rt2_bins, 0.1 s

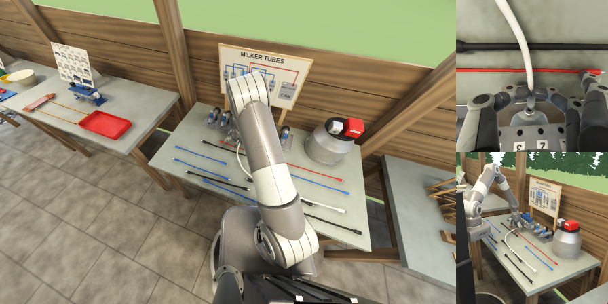R 656 101 28, 23 -1 -97, 36 93 7, 1, tips 0 -15 158, 30 97 175, 0 9 160, -30 94 177. Base. Head 2 56. Camera 10 159 864, 56 2 -83, 3 -100 0

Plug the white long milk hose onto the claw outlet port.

0 128 128 128 128 127 129 255 128 128 128 128 128 128 128 128 128 128 128 128 128 128 128 128 128
